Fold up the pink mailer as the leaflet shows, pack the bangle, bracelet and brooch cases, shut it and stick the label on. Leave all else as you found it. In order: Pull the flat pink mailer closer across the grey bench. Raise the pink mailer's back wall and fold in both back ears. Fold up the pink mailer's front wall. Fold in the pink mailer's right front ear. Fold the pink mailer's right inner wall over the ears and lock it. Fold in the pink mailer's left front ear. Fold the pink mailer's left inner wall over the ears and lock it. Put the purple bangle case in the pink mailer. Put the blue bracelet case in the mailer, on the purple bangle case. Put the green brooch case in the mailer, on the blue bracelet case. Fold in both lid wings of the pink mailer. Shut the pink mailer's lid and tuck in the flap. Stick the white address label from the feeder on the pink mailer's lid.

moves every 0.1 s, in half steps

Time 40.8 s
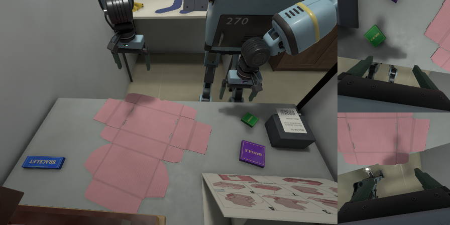C553 R460605388500600501401500512110e444542463 L565630366499600499401499512110e627531374

hold
B500498500
B499494500
B498489501
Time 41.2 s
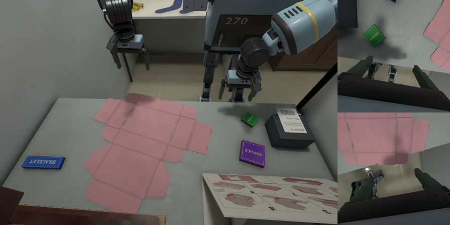C553 R459605389500600501401500512110e443542463 L563630366499600499401499512110e626531374

B497483501
B497478501
B496474502
B495470502
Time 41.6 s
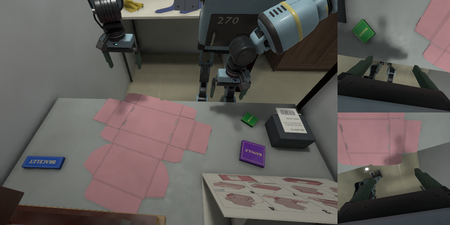C553 R449605391500600501401500511110e434542465 L554630369499600499401499511110e617531377

B495468502
B495466502
B495465503
B494465503
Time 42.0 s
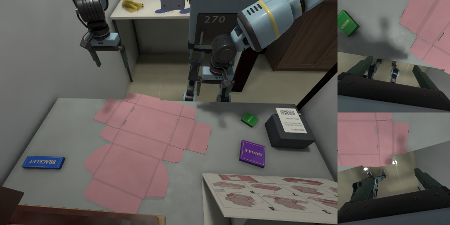C553 R435605394500600501401500511110e419542468 L539630373499600499401499511110e603531381

B494466502
B495468502
B496471502
B496475502
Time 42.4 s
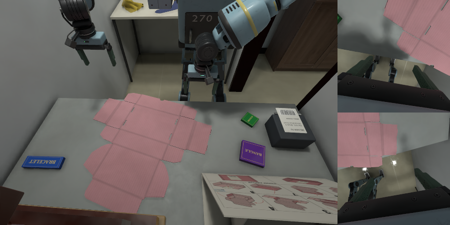C553 R421605397500600501400500510110e405542471 L526630376499600499400500510110e590531385

B497479501
B497484501
B498489501
B499495500
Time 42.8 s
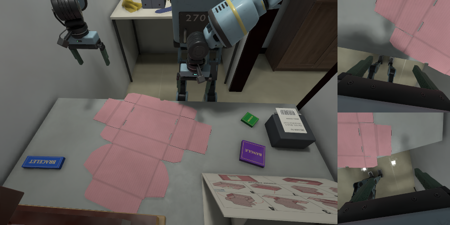C553 R415605398500600500400500510110e398542473 L520630378500600499400500510110e583531387

hold
hold
hold
hold
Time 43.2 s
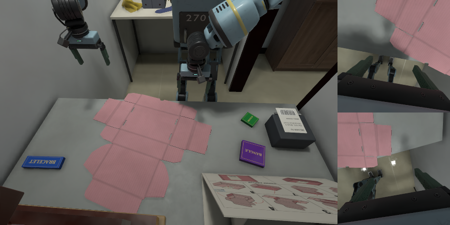C553 R416605398500600501400500510110e398542473 L521630378499600499400499510110e583531387

hold
R500492500 L500492500e513514490
R500474500497500500500e503470503 L500474500e535524483
R501456498e505450504 L500456497497500500500e543526483
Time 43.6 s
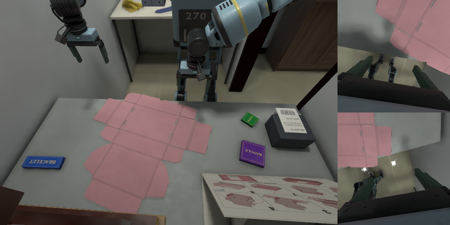C553 R415601398500600499400500510110e398539473 L521626378499600499400500510110e586533386

R500452500e507436501 L500452497e537524490
R500460500e507434498 L498462499e529526496
R500478500e508444494 L499480502502500501500e521532500
R500498500503500500500 L499498504503500500500e516542500
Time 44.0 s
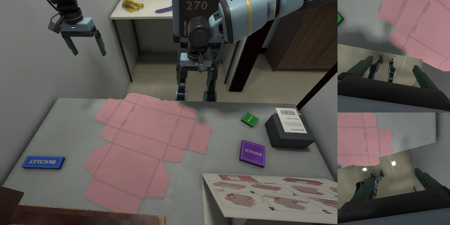C553 R416593398500600500400500510110e399525473 L521619377499600499400499509110e593538384

Le507534498
R500502500
L500498500
hold
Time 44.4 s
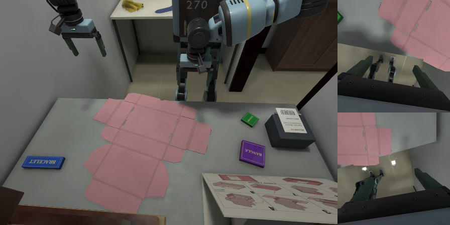C553 R416594398500600500400500510110e400524472 L521620378500600499400500509110e594543384

hold
L497500500502500501500
L492502506503498505500
L484502513506492508500
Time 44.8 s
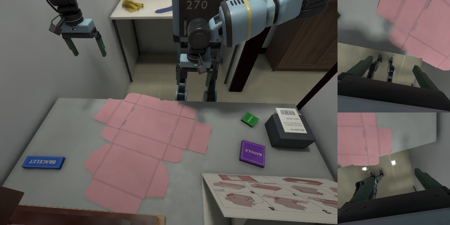C553 R416594398500600500400500510110e400524472 L519620379497600501400497508110e594543384

L475504518511488512500e500510500
L467506524514484517500e500512500
L460504529519480521500e503518500
Re497506500 L452500533522476524500e504524498
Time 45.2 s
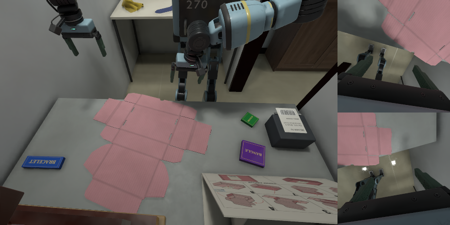C553 R416594398500600500400500510110e400523472 L512621384483598512402483493110e595546384

L445498535528470526500e503528500
L436492535531466528500e504532501
L431484533535460530500e506534502
L429478532541456532500e507538501
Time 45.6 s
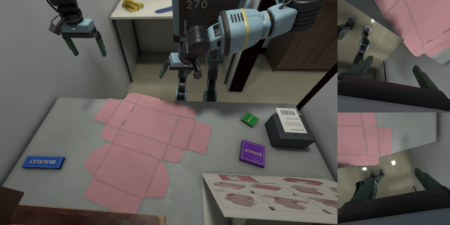C553 R416594398500600500400500510110e400524472 L497619392457586527414469460110e595553384

L425468524547452534500e509540502
L426460514553448534500e509544505
L428452499556444533500e509546508
L432448485561440533500e511550509
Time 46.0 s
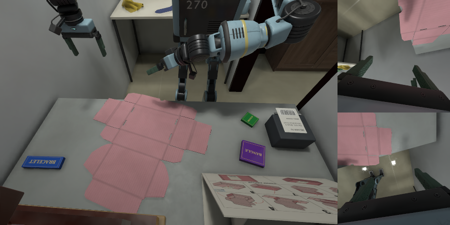C553 R416594398500600500400500510110e399524472 L481609394425558532447476419110e597562385

L440446468567438532500e511552512
L450448450572438532500e510554513
L462450430577436533500
L478456408580432533500
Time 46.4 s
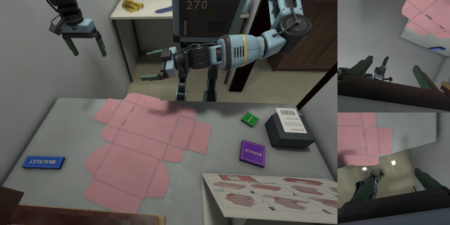C553 R416594398500600500400500510110e399524472 L471598381403522512493523403110e599574388

L493460390580430533500
L511472371581428534500
L531484354585428535500
L550498346585426535500e502536517
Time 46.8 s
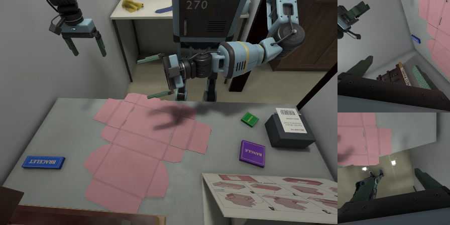C553 R416594398500600500400500510110e399524472 L475593351406504465524579443110e600582391

L569518349584426534500e500532516
L583542363584426531500e498526514
L593562385582428530500e497522513
L597580409582432527500
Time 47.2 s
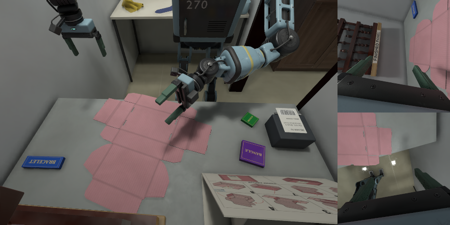C553 R416594398500600500400500510110e399524472 L494604323435521427514598516110e600588394

L596588435577436523500
L589586459573442519500
L576580480567448517500
L562566494562456516500
